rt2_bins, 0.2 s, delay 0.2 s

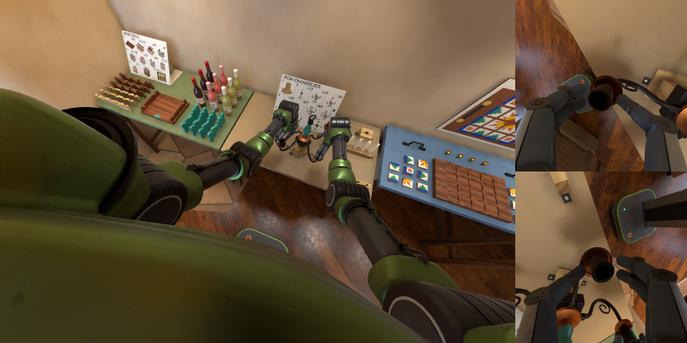R 669 -110 1013, -28 8 -96, -92 25 29, 43, tips 0 -31 146, 12 30 147, -12 29 147. L 672 114 1014, -23 17 -96, 78 -56 -29, 44, tips 0 31 146, 12 -30 147, -12 -30 147. Base. Camera 92 23 1827, 39 16 -91, 38 -92 0

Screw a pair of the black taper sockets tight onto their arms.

0 128 128 128 128 128 128 187 128 132 128 128 123 128 128 124 128 128 128 128 128 128 128 186 128 124 128 128 132 128 128 132 128 128 128 128
